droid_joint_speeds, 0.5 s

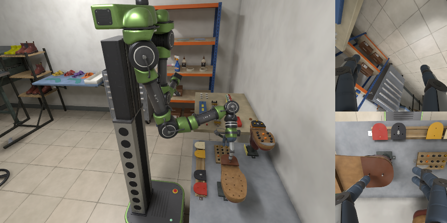R joints -19 8 99 -42 -111 -90, 491 -153 1030, 0 0 -100, -9 100 0, 92, tips 0 -55 145, 12 53 146, -12 53 146. L joints 79 -14 117 -28 -108 -33, 83 564 1005, -2 48 -88, -70 -63 -33, 126, tips 0 75 145, 12 -74 147, -12 -74 147. Torso joints 818. Base. Camera 306 -954 1703, -16 86 -48, 99 16 -3

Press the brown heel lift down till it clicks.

[-0.04, -0.02, -0.13, 0.03, 0.11, 0.10, 0.27, 0.000, 0.000, 0.000, 0.000, 0.000, 0.000, 0.000, 0.000, 0.000, 0.00, 0.00, 0.00, 0.00, 0.00, 0.00, 0.00, 0.000, 0.000, 0.000, 0.000, 0.000, 0.000, 0.000, 0.000, 0.000, 0.000, 0.000, 0.000, 0.000]
